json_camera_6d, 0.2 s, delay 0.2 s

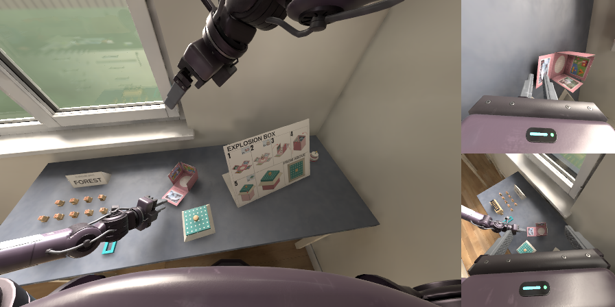R -93 -143 338, -62 26 74, 41 -70 59, 110. L -292 219 664, 28 -1 96, 30 -95 -10, 19. Base. Head 0 50. Camera 696, 0 -64 -77
{"right": {"position": [-0.093, -0.143, 0.338], "rotation": [-0.667, -0.670, -0.328, 0.413, -0.698, 0.586], "gripper": 0.110}, "left": {"position": [-0.292, 0.219, 0.664], "rotation": [-0.912, -0.315, 0.263, 0.300, -0.949, -0.096], "gripper": 0.019}, "base": [0.000, 0.000, 0.000], "head": [0.000, 0.872]}

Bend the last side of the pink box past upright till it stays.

{"right": {"position": [-0.093, -0.143, 0.338], "rotation": [-0.666, -0.670, -0.329, 0.413, -0.698, 0.585], "gripper": 0.110}, "left": {"position": [-0.284, 0.220, 0.686], "rotation": [-0.919, -0.302, 0.253, 0.288, -0.953, -0.093], "gripper": 0.019}, "base": [0.000, 0.000, 0.000], "head": [0.001, 0.872]}
